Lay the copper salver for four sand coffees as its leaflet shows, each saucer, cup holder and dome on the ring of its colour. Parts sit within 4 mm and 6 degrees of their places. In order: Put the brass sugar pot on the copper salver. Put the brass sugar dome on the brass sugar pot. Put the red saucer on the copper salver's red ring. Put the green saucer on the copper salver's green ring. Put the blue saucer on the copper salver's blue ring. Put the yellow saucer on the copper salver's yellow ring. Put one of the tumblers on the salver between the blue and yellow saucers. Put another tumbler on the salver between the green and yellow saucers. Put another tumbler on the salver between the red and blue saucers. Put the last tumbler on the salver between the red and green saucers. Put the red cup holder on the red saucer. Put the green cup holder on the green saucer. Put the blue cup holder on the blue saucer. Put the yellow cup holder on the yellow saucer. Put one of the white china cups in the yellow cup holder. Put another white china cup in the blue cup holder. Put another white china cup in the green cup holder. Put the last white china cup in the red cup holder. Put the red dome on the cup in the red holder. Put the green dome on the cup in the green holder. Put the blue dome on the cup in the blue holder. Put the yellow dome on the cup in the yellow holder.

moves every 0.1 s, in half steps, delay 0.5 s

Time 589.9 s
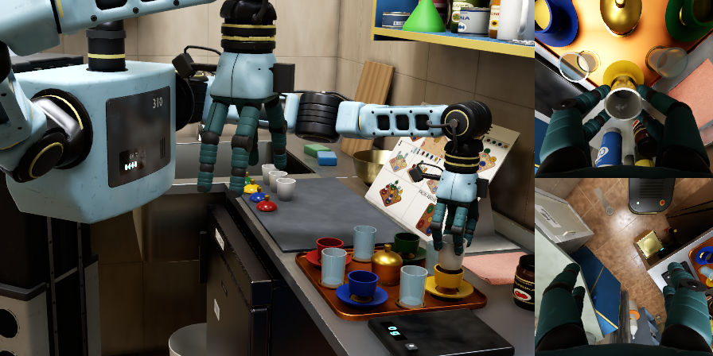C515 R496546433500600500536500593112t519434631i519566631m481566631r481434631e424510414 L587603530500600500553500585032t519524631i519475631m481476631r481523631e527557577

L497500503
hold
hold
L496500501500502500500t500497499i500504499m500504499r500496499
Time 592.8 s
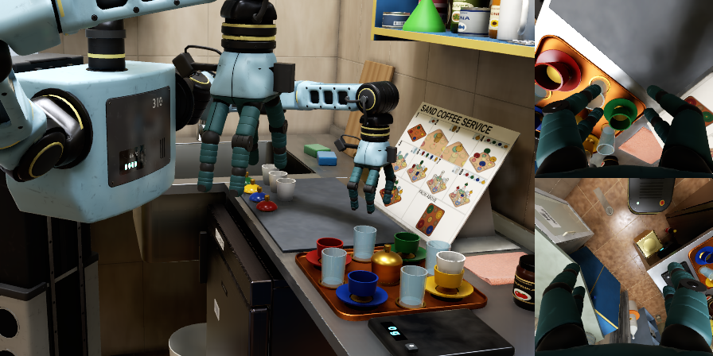C515 R496546433500600500536500593112t519434631i519566631m481566631r481434631e424510415 L555602591501600500557499582059t518538631i519462631m481462631r481538631e496551640

L433502625e400454508
L433502625
L433502625
L433504625501502502500
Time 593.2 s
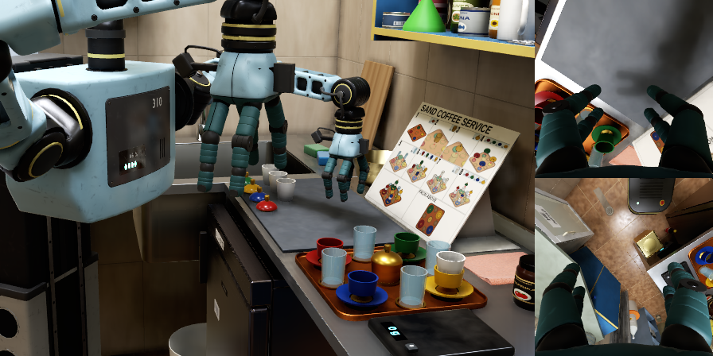C515 R496546433500600500536500593112t519434631i519566631m481566631r481434631e424510415 L544603612500600500558500582059t518538631i519462631m481462631r481538631e476538647

L433502625
L433504625
L434510621502502499500e450498493
L439518611e462506495
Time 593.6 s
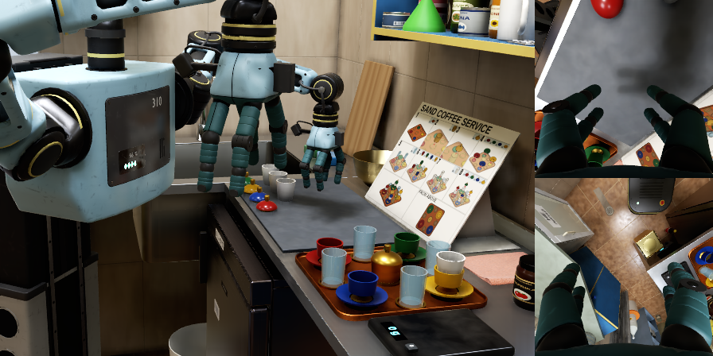C515 R496546433500600500536500593112t519434631i519566631m481566631r481434631e424510415 L532603634500600500559500581059t518538631i519462631m481462631r481538631e459530648

L453528584501502502500e479510500
L467532554
L484524527
hold
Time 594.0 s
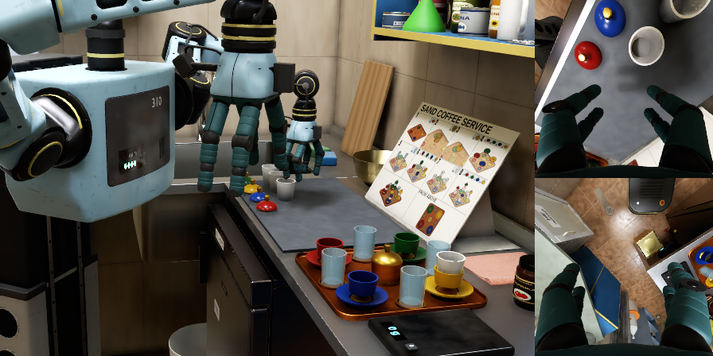C515 R496546433500600500536500593112t519434631i519566631m481566631r481434631e425510415 L521604655500600499560500580059t518538631i519462631m481462631r481538631e448527646

hold
L499500498502500499500
hold
hold
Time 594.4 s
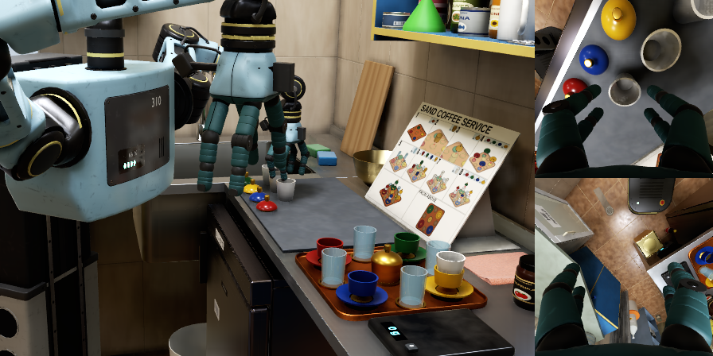C515 R496546433500600500536500593112t519434631i519566631m481566631r481434631e425510415 L515609667500600499561501579059t518538631i519462631m481462631r481538631e446529646

hold
hold
hold
L497498497
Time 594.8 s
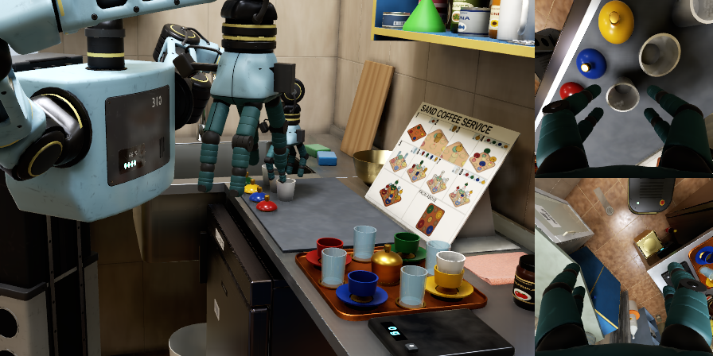C515 R496546433500600500536500593112t519434631i519566631m481566631r481434631e425510415 L515610667500600500561500579059t518538631i519462631m481462631r481538631e446529646

L496498495
hold
L497498497
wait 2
L499510498t500495500i500505500m500505500r500495500
L499522498
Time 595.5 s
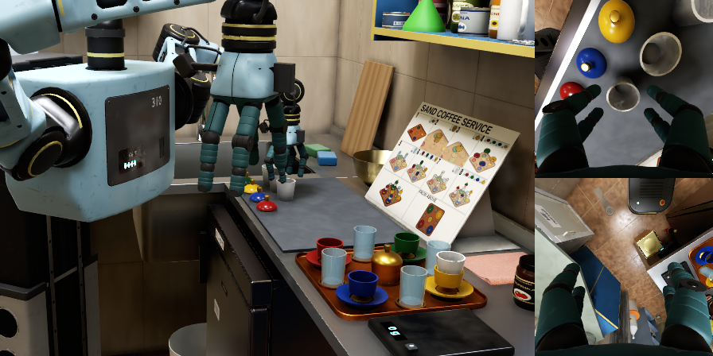C515 R496546433500600500536500593112t519434631i519566631m481566631r481434631e425510415 L515610667500600500561500579059t518538631i519462631m481462631r481538631e445529646

L499526498t500495500i500505500m500505500r500495500
L497522500t500495500i500505500m500505500r500495500
L497514500t500495500i500505500m500505500r500495500
L497508500t500495500i500505500m500505500r500495500
Lt500495500i500505500m500505500r500495500
Lt500495500i500505500m500505500r500494500
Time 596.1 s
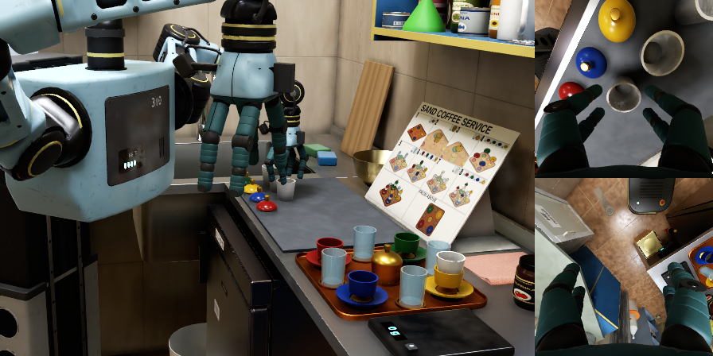C515 R496546433500600500536500593112t519434631i519566631m481566631r481434631e425510415 L515612667500600500561500579052t518534631i519466631m481466631r481534631e447530647

Lt500495500i500505500m500506500r500494500
Lt501500500i500505500m500506500r500494500
Lt500499499i500502499m500502499r500498499
Lt500495499i500507498m500506498r500493498
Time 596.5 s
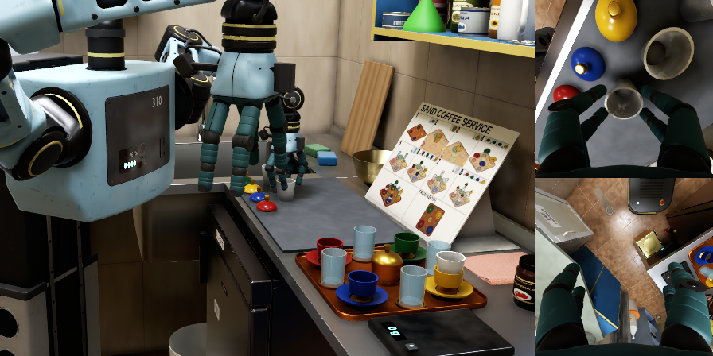C515 R496546433500600500536500593112t519434631i519566631m481566631r481434631e425510415 L515615667500600500561500579041t518528631i519471631m481471631r481529631e447530647

Lt500492498i500509498m500509497r500490497
L497496500i500509498r500490497
L497482497i500509498
L499464490m500509498
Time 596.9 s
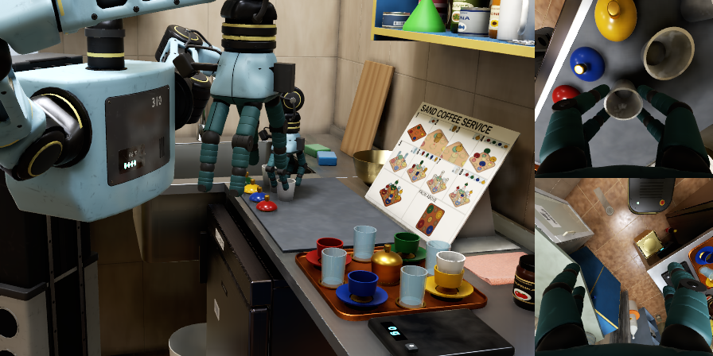C515 R496546433500600500536500593112t519434631i519566631m481566631r481434631e425510415 L515615667500600500561500579035t519526631i519474631m481475632r481525632e447530647

L504442468
L511426441e485484492
L518430409500502500500i500510498e489486493
L522442387t500493498i500512497m500511497r500489497
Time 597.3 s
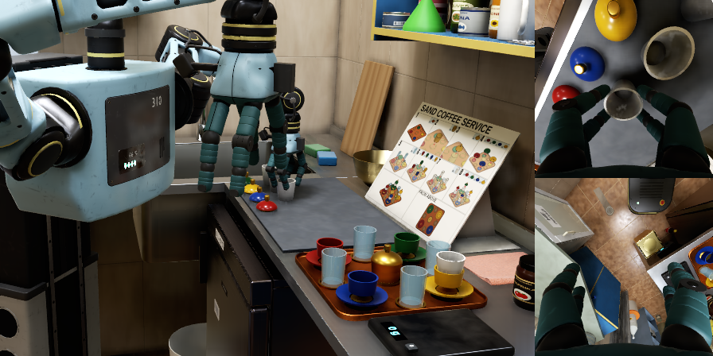C515 R496546433500600500536500593112t519434631i519566631m481566631r481434631e425510415 L515615667500600500561500579033t519524631i519475631m481476631r481524631e447530647

L526460373i500513496m500512496r500488496
L528474366498502501500t500492498i500514496m500513496r500487496
L529484363
L527490362497504500500t499492498e553512510
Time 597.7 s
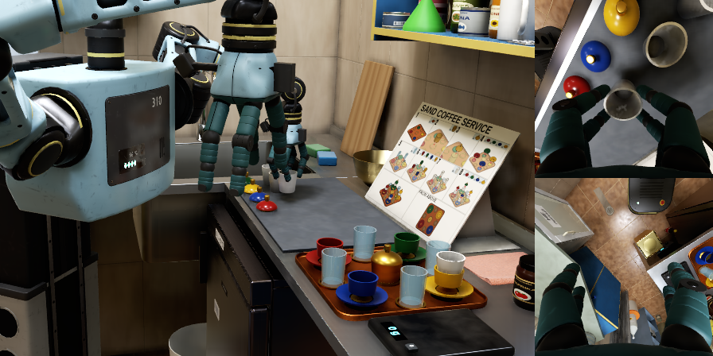C515 R496546433500600500536500593112t519434631i519566631m481566631r481434631e425510415 L516605661500600501561499579033t519524631i519475631m481476631r481523631e444527645

L526494360e563522512
L526496360497504500500
L526496360
L526498360
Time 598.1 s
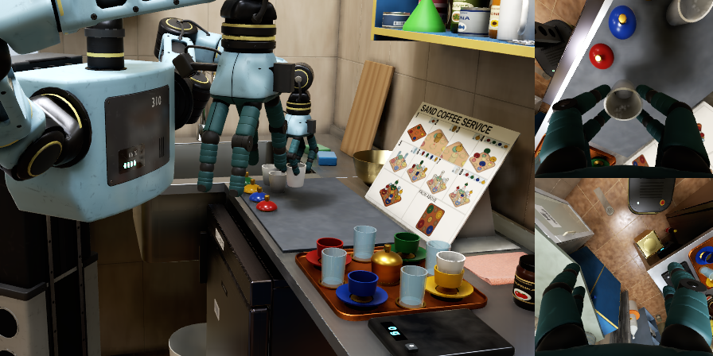C515 R496546433500600500536500593112t519434631i519566631m481566631r481434631e425510415 L522598639500600501562499579032t519523630i519475631m481476631r481523631e449525646

L525498359497502500500
L525498359
L523496360497504500500
L525496362
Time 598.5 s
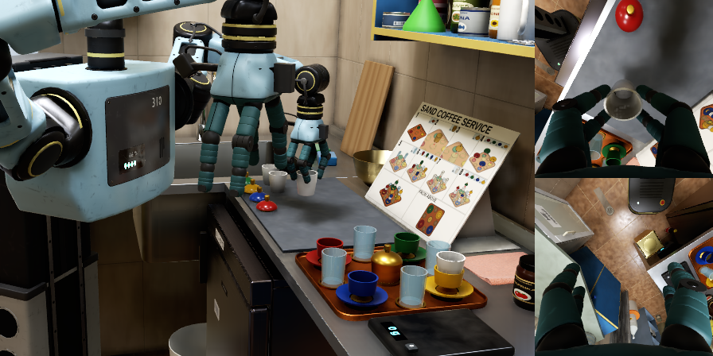C515 R496546433500600500536500593112t519434631i519566631m481566631r481434631e425510415 L527597616500600501563499577032t519523630i519475631m481476631r481523631e461529648

L525496362
L525496362499502498500
L523496360e618582392
L520496360499502498500e603558387
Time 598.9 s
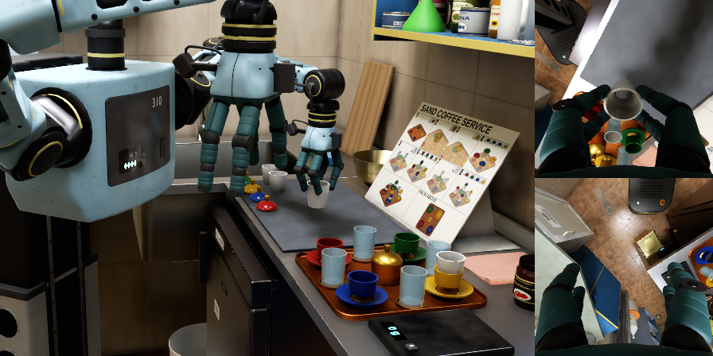C515 R496546433500600500536500593112t519434631i519566631m481566631r481434631e424510415 L532597592500600501564500577032t519523630i519475631m481476631r481523631e482540646

L520496360499504498500e592522383
L520494360e581492385
L522494361e570480384
L522496364499502498500e558472383
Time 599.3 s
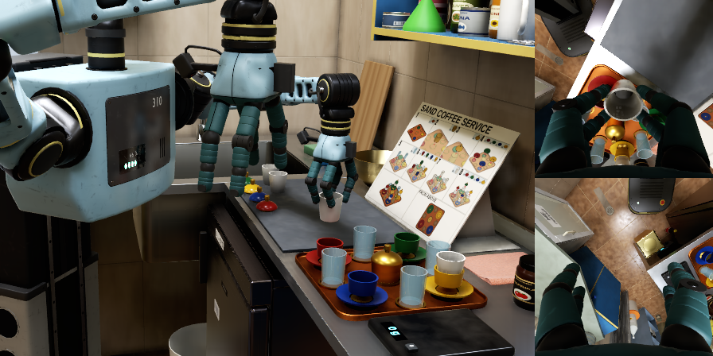C515 R496546433500600500536500593112t519434631i519566631m481566631r481434631e424510415 L537597569499600500565500576032t519523630i519475631m481476631r481523631e504558632

L521504370e545476383
L519512380497502497500e532482395
L513526413
L507534450497502497500
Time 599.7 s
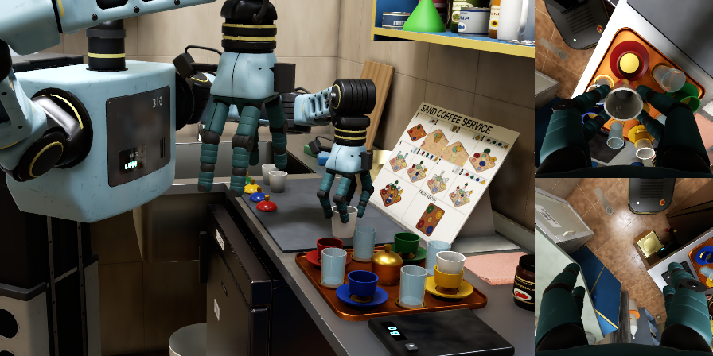C515 R496546433500600500536500593112t519434631i519566631m481566631r481434631e424510414 L541596545499600501566500575032t519523630i519475631m481476631r481523631e520560612

L503528482
hold
hold
Lt500495499i501509497m501508498r501492498
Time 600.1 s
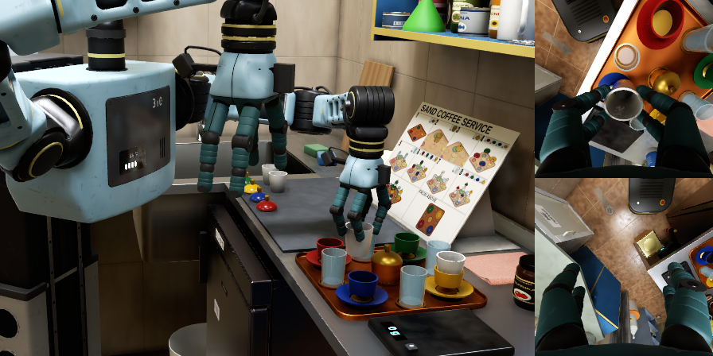C515 R496546432500600500536500593112t519434631i519566631m481566631r481434631e424510415 L545597522499600501567500574032t519523630i519475631m481476631r481523631e526557593

Li501509497m501508498r501492498
Li501509498m501508498r501492498
Li501510498m501508498r501492498
hold
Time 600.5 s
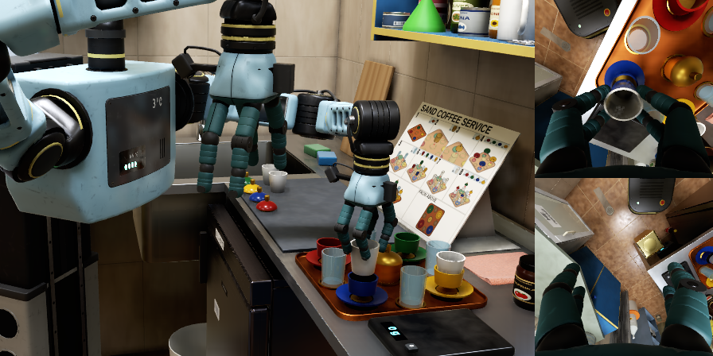C515 R496546433500600500536500593112t519434631i519566631m481566631r481434631e424510414 L546601518500600501567500574032t519523630i519475631m481476631r481523631e526558591

L498500504
hold
hold
hold
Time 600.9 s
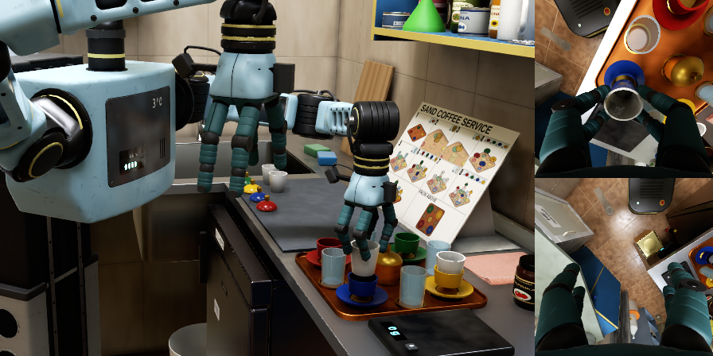C515 R496546433500600500536500593112t519434631i519566631m481566631r481434631e424510414 L546601518500600500568500574032t519524631i519475631m481476631r481523631e526558591

L500506503
L500518503
L500534503
L497546503
L497540503i501510498m501508498r501491498
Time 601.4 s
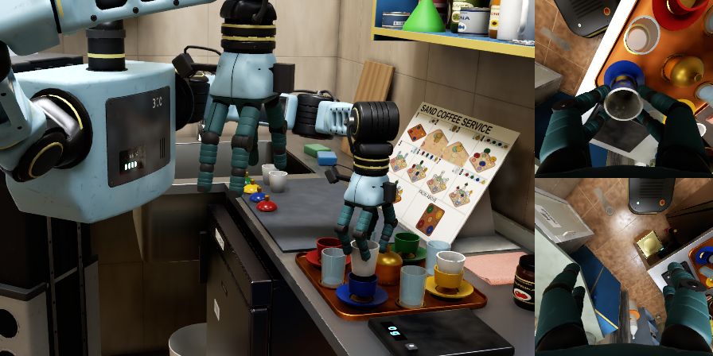C515 R496546433500600500536500593112t519434631i519566631m481566631r481434631e424510414 L546602518500600500568500574032t519524631i519475631m481476631r481524631e526558591

L498528501i501510497m501508498r501491498
L498514501i501510497m501508498r501491498
Li501510498m501508499r501491498
Li501509498m501508499r501491498
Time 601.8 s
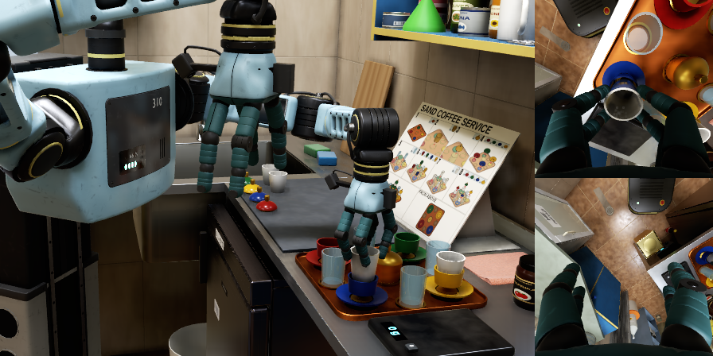C515 R496546433500600500536500593112t519434631i519566631m481566631r481434631e424510414 L546607518500600500568500574032t519524631i519475631m481476631r481524631e526560592

Li501509498m501508498r501491498
Li501510498m501508498r501491498
Li501510498m501508498r501491498
Lt500497499i501505499m501504499r501496499
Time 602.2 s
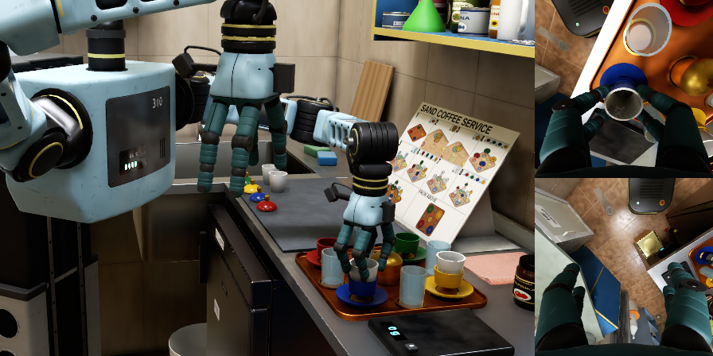C515 R496546433500600500536500593112t519434631i519566631m481566631r481434631e424510414 L546610518500600500568500574032t519524631i519475631m481476631r481524631e526562592

L498500501500498500500t500499500i500499500m500499500r500499500
Lt500502500i500498500m500498500r500502500
Lt500504500i500496500m500496500r500504500
Lt500511500i500490500m500489500r500512500
Lt500513500i500488500m500487500r500514500
L497490503t500509500i500492500m500491500r500510500
L498474504500502500500
L497458518r500501500
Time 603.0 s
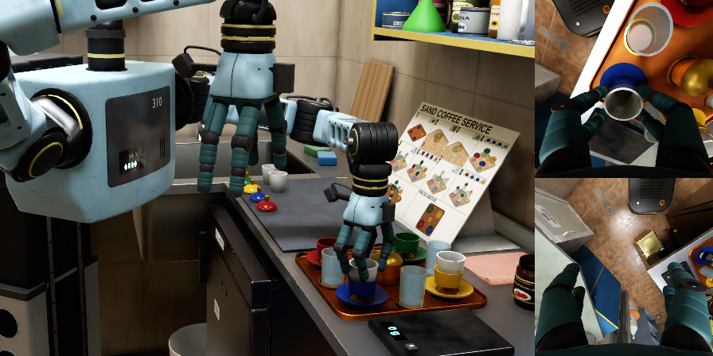C515 R496546433500600500536500593112t519434631i519566631m481566631r481434631e424510414 L546610518500600500567500574037t519526631i519473631m481474631r481526631e526562592

L494446542
L487450574
L483464604
L478482626
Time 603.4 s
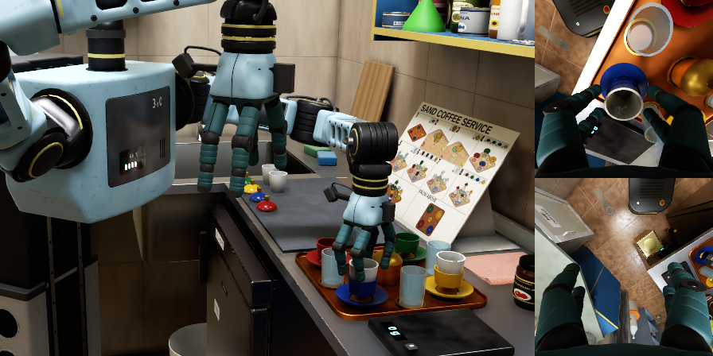C515 R496546433500600500536500593112t519434631i519566631m481566631r481434631e424510414 L546609518500600500567500574059t519538631i519463631m481463631r481538631e526561592

L477494634
L476500636
L476502636
L474504637
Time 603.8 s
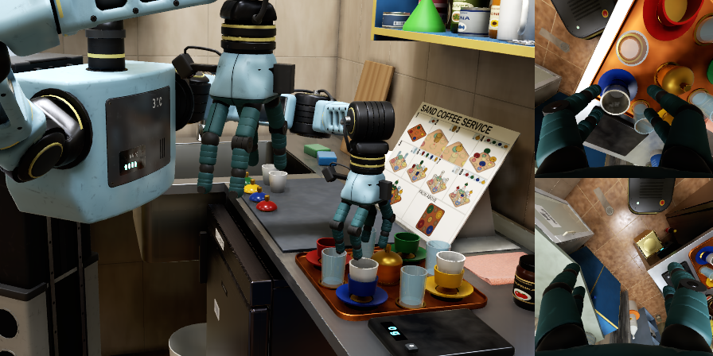C515 R496546432500600500536500593112t519434631i519566631m481566631r481434631e424510414 L544601528500600500568500574059t519538631i519463631m481462631r481538631e524558602

L473504635
L471504637
L473502635
L473502635
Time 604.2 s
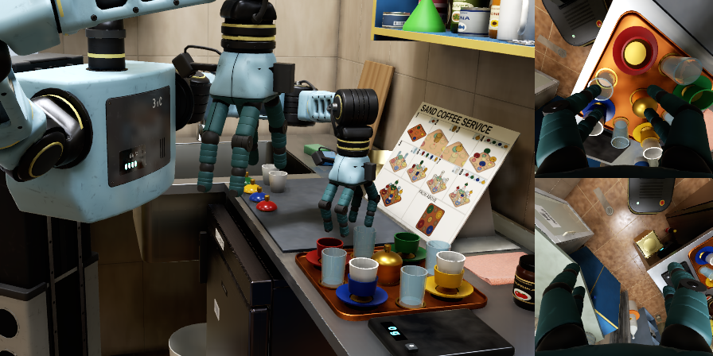C515 R496546433500600500536500593112t519434631i519566631m481566631r481434631e424510414 L541600551501600499568500574059t519538631i519463631m481462631r481538631e514556622

L472502634
L472504634
L470502632e379458534
L470502632e383464523
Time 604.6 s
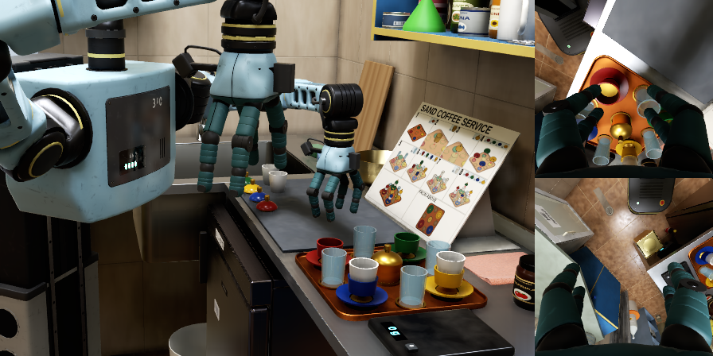C515 R496546433500600500536500593112t519434631i519566631m481566631r481434631e424510414 L536601574500600499568500574059t519538631i519463631m481462631r481538631e496550640

L467502632e394472511
L469502634
L469502634
L469502631
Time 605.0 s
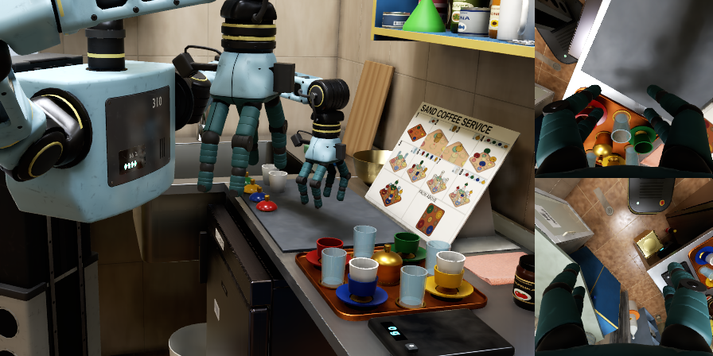C515 R496546433500600500536500593112t519434631i519566631m481566631r481434631e424510415 L532602597500600500568500574059t519538631i519463631m481462631r481538631e475541648

L467502632e435488492
L467502632e441496492
L467502632
L466502631
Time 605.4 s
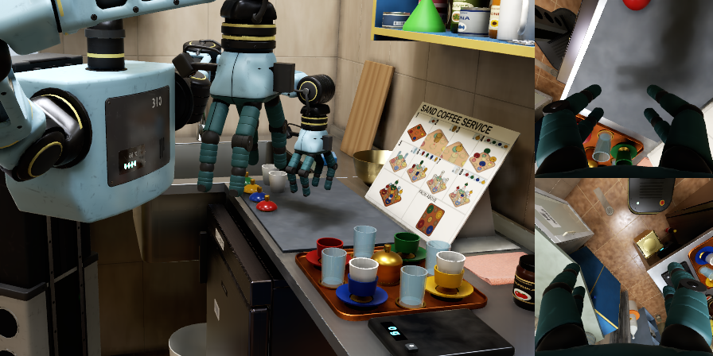C515 R496546433500600500536500593112t519434631i519566631m481566631r481434631e425510415 L527603620500600499568501574059t519538631i519463631m481462631r481538631e457536649

L465502632
L465502632
L463504630e492508499
L465508626e500514503
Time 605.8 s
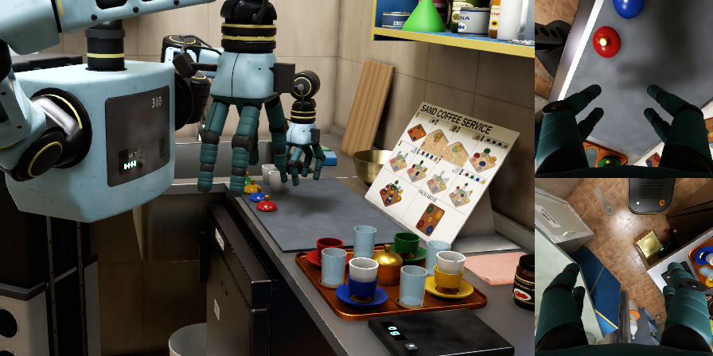C515 R496546433500600500536500593112t519434631i519566631m481566631r481434631e425510415 L521603643500600499568501574059t519538631i519463631m481462631r481538631e446535648

L467514622
L472522600
L480530569
L488528539
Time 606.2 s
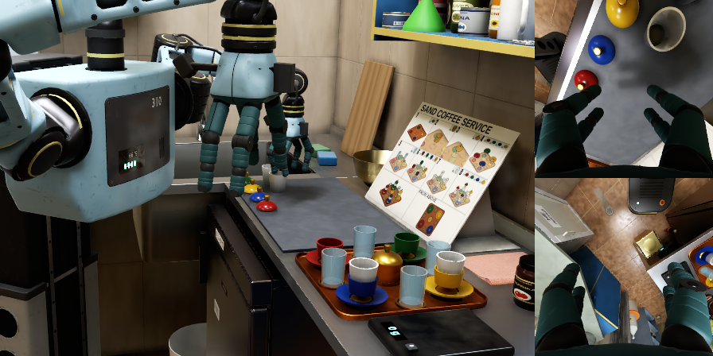C515 R496546433500600500536500593112t519434631i519566631m481566631r481434631e425510415 L515604665500600499568501574059t519538631i519463631m481462631r481538631e443535647

L496518517
hold
hold
hold
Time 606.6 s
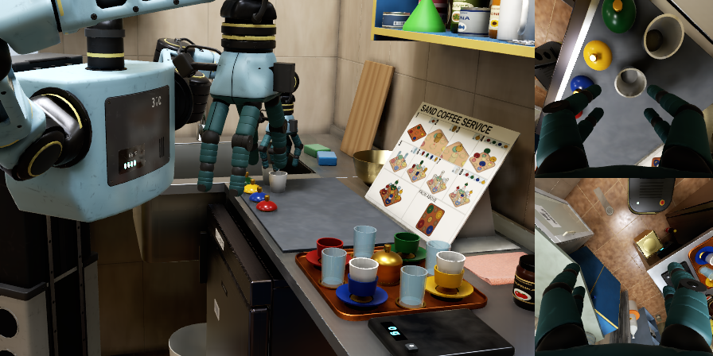C515 R496546433500600500536500593112t519434631i519566631m481566631r481434631e425510415 L510607683500600499568501574059t519538631i519463631m481462631r481538631e444537648

hold
hold
L497498497
L499498496
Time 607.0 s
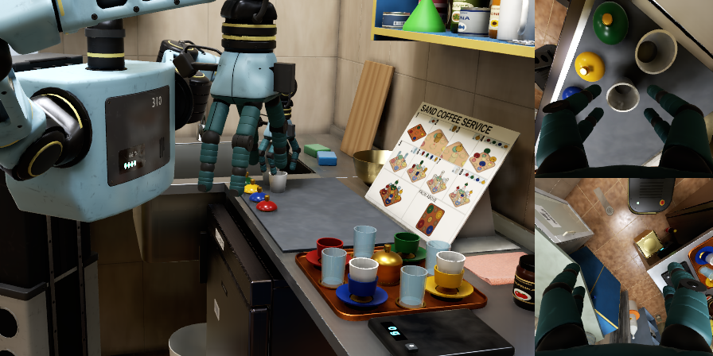C515 R496546433500600500536500593112t519434631i519566631m481566631r481434631e425510415 L510610686500600500568500574059t519538631i519463631m481462631r481538631e445538648

hold
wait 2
L496510498t500495500i500505500m500505500r500495500
L496522498
L496526498t500495500i500505500m500505500r500495500
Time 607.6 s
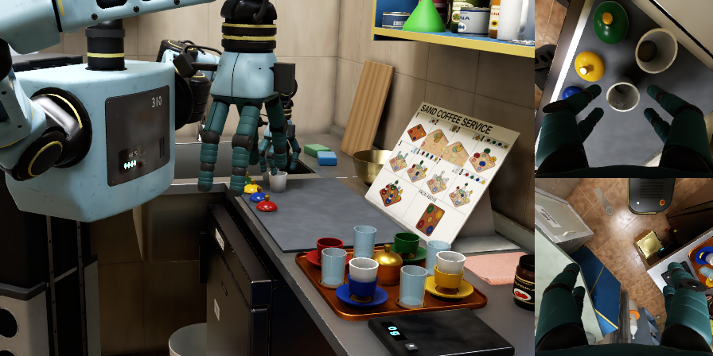C515 R496546433500600500536500593112t519434631i519566631m481566631r481434631e425510415 L510610685500600500568500574059t519538631i519463631m481462631r481538631e445538648

L496522498t500495500i500505500m500505500r500495500
L499514498t500495500i500505500m500505500r500495500
L497508497t500495500i500505500m500505500r500495500
Lt500495500i500505500m500505500r500495500
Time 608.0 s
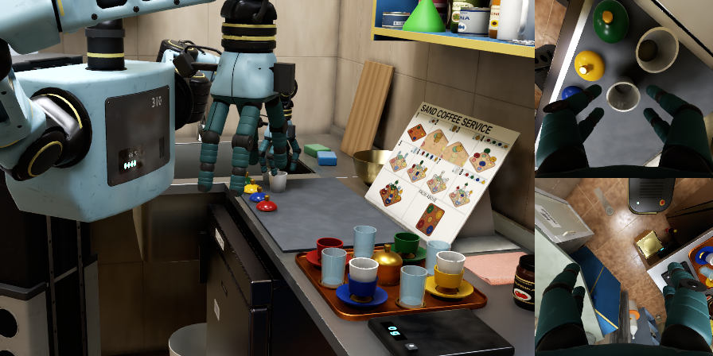C515 R496546433500600500536500593112t519434631i519566631m481566631r481434631e425510415 L510611685500600500568500574053t519534631i519465631m481465631r481535631e445538648

L497500500t500495500i500505500m500505500r500495500
Lt500495500i500505500m500505500r500494500
Lt500501500i500505500m500505500r500494500
Li500499500m500501500r500494500
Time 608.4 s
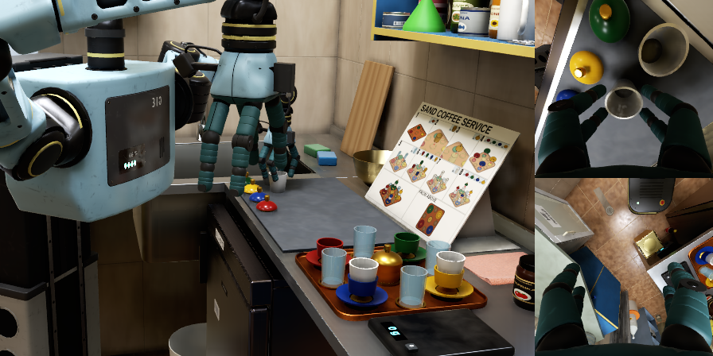C515 R496546433500600500536500593112t519434631i519566631m481566631r481434631e425510415 L510615685500600500568500574042t519529631i519471631m481471631r481530631e446539648

Lt500497500i500505499m500505499r500496499
Lt500492498i500510497m500510497r500490497
L499496498m500511497
L499482496r500490497
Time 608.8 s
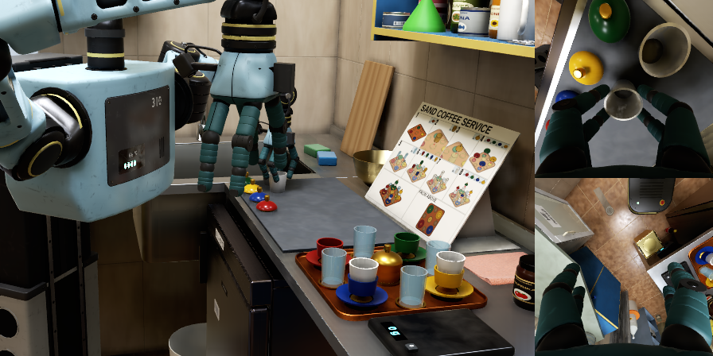C515 R496546433500600500536500593112t519434631i519566631m481566631r481434631e425510415 L510615685500600500568500574035t519525631i519474631m481474632r481525632e446539648

L502462490e489494496
L514440470e489492496
L527426446
L544430416t499494499i500511498m500512497r500490497
L554444397t499493498i500512496m500513496r500488496
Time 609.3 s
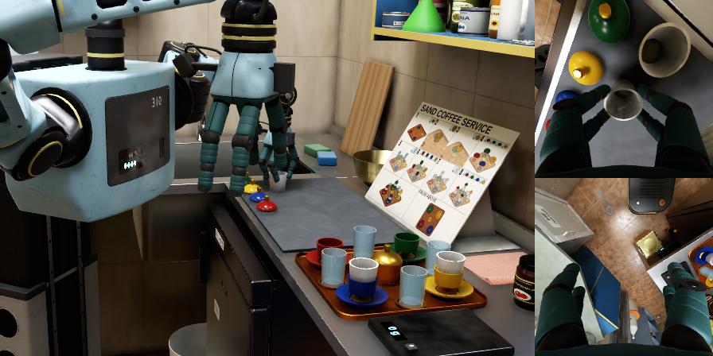C515 R496546433500600500536500593112t519434631i519566631m481566631r481434631e425510415 L510615685500600500568500574032t519524631i519475631m481475631r481523631e446539648

L563462382t500492498i500513496m500514496r500487496
L566476376t500492498
L569488374e549508508
L569494374
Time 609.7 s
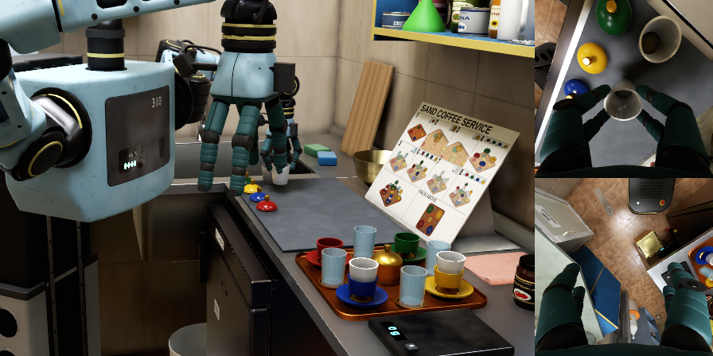C515 R496546433500600500536500593112t519434631i519566631m481566631r481434631e425510415 L513605679500600500567500574032t519524630i519475631m481475631r481523631e445536648

L569496374
L567498375
L566498374
L566498374
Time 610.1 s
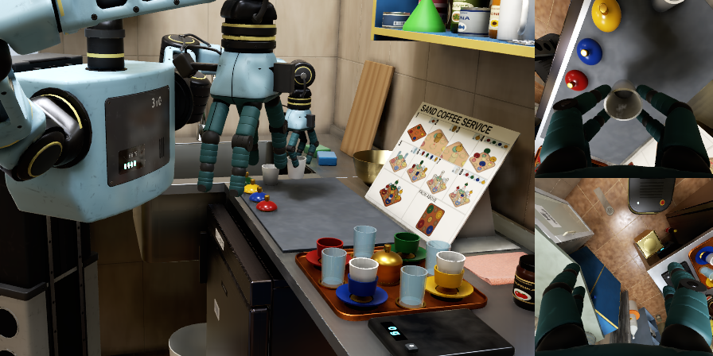C515 R496546433500600500536500593112t519434631i519566631m481566631r481434631e425510415 L524599660500600501567500574031t519524630i519476631m481476631r481523631e450535648

L566498374
L567498375
L567498375t500493499i500511498m500512497r500489497
L567498375t500494499i500509498m500510497r500491497
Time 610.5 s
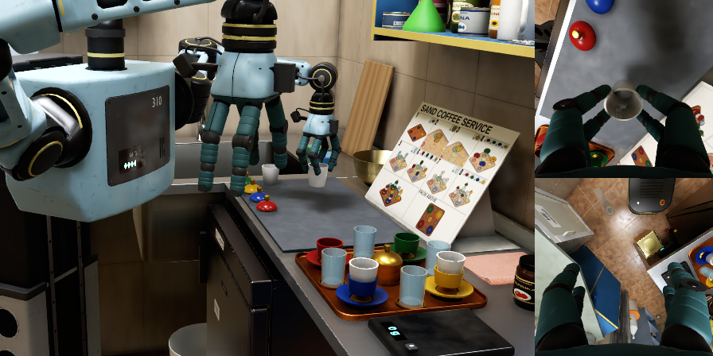C515 R496546433500600500536500593112t519434631i519566631m481566631r481434631e425510415 L537598639499600501567500574031t519524630i519476631m481476631r481523631e463537649

L567496375i500511498m500512497r500489497
L567496375t499492498i500513496m500513496r500488496
L566498376m500514496r500487496
L566498376e599532416
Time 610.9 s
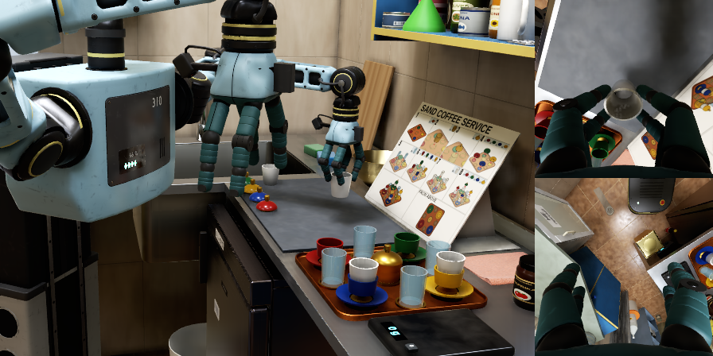C515 R496546433500600500536500593112t519434631i519566631m481566631r481434631e424510415 L549598618499600501567500574031t519524630i519476631m481476631r481523631e481543647

L563500379
L559504387
L546512412
L532520439
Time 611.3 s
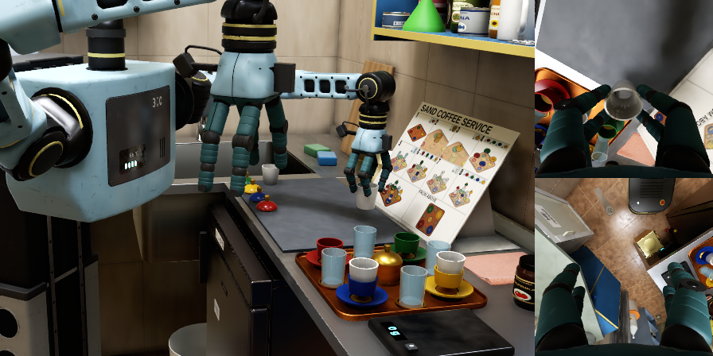C515 R496546433500600500536500593112t519434631i519566631m481566631r481434631e424510414 L561598596499600500567500574031t519524631i519476631m481476631r481523631e500552636

L515518469
hold
Lt500493498i500511497m500511497r500489497
Lt500495499i500508498m500509498r500491498
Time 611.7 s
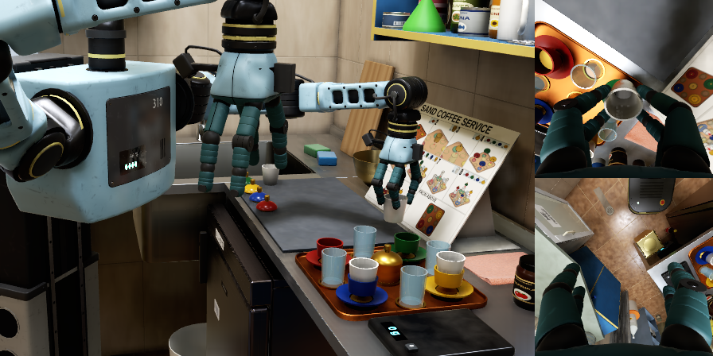C515 R496546433500600500536500593112t519434631i519566631m481566631r481434631e424510415 L573599576499600500568501574031t519524631i519476631m481476631r481523631e515555621

hold
hold
Li500509498
hold
